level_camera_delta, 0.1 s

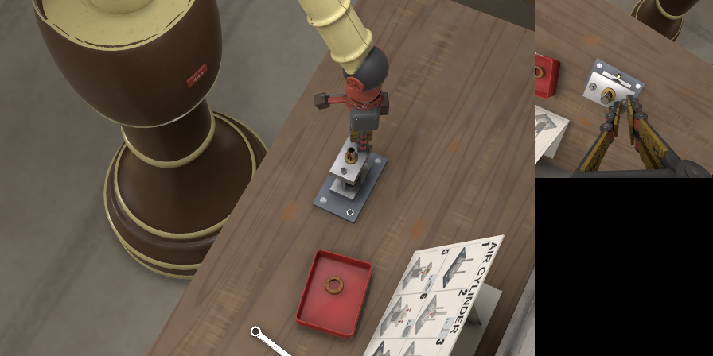R 69 1628 858, -1 100 0, -3 0 100, 12. Camera 1767, -7 90 43, 100 8 0

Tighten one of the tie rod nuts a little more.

R501500500500510499514
